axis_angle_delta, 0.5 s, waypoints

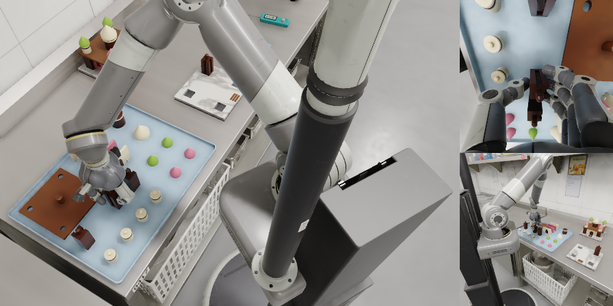R 374 381 62, 0 1 -100, 85 53 1, 26, tips 0 -24 175, 30 19 177, 0 26 179, -30 19 177. Base. Camera -227 360 1031, 49 -28 -83, -49 -87 1

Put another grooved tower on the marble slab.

position: 0.4 -0.9 8.3; gripper: 1.1; thumb: 0.0 0.3 -0.1; index: 0.0 0.1 0.0; middle: 0.0 -0.8 -0.3; ring: 0.0 0.1 0.0
base: 0.0 0.0 0.0
